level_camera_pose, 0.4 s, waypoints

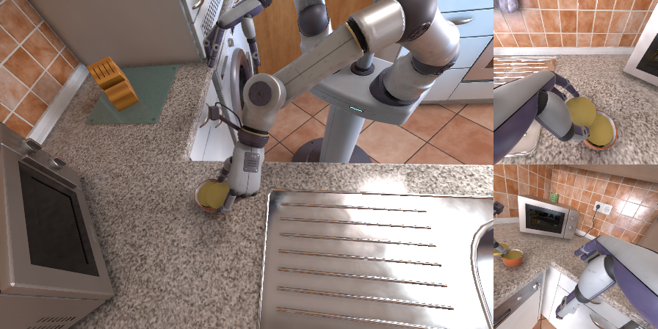R -98 399 576, -18 90 -40, -96 -25 -13, 106, tips 16 -12 136, 28 115 137, 6 116 138, -18 116 134. L -137 512 240, -56 83 -2, -13 -6 99, 34, tips 16 -11 137, 26 -93 138, 5 -31 80, -11 -28 71. Camera 601, -13 84 52, 99 15 0
R476600394482590460404475487106t500500500i500500500m500500500r500500500 L466628310444583498487494599034t500500500i500500500m500500500r500500500

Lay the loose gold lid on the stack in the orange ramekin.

L466629317445583498486494599019t501491499i499510499m500499498
